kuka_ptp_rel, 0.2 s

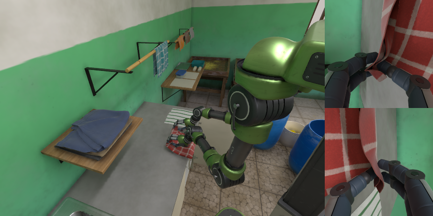R joints -15 20 60 16 -60 -32, 684 30 992, 66 62 -42, 34 25 91, 0, tips 0 -8 147, 12 7 148, -12 8 148. L joints -21 0 87 -19 -69 55, 588 162 994, 80 43 -42, -34 -25 -91, 0, tips 0 5 142, 12 -8 145, -12 -7 144. Torso joints 843. Base. Camera -87 647 1838, 69 -46 -56, -58 -81 -5

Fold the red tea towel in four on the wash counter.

R: PTP_REL {A1 0.22, A2 -0.25, A3 0.82, A4 0.17, A5 -0.75, A6 -0.49}
L: PTP_REL {A1 -0.31, A2 -0.05, A3 0.37, A4 -0.17, A5 -0.57, A6 0.61}
